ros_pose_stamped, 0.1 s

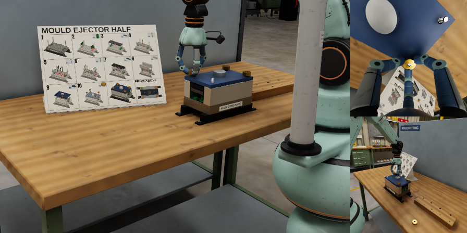R 454 85 1046, -1 0 -100, -6 100 0, 19, tips 0 -17 144, 18 9 145, -14 7 144. Base. Camera -540 974 1380, 72 -60 -35, -63 -78 4
pose: {position: {x: 0.4535, y: 0.0848, z: 1.0458}, orientation: {x: 0.028, y: -1.000, z: 0.000, w: 0.004}}
gripper: {position: 0.0193}
thumb: {thumb_x: 0.0000, thumb_y: -0.0174, thumb_z: 0.1440}
index: {index_x: 0.0176, index_y: 0.0095, index_z: 0.1450}
middle: {middle_x: -0.0138, middle_y: 0.0071, middle_z: 0.1437}
base: {forward: 0.0000, left: 0.0000, turn_left: 0.000}

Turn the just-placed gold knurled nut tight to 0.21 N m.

pose: {position: {x: 0.4543, y: 0.0830, z: 1.0468}, orientation: {x: -0.232, y: -0.973, z: -0.001, w: 0.004}}
gripper: {position: 0.0048}
thumb: {thumb_x: 0.0000, thumb_y: 0.0063, thumb_z: 0.1292}
index: {index_x: -0.0168, index_y: -0.0101, index_z: 0.1181}
middle: {middle_x: 0.0150, middle_y: -0.0068, middle_z: 0.1217}
base: {forward: 0.0000, left: 0.0001, turn_left: 0.000}
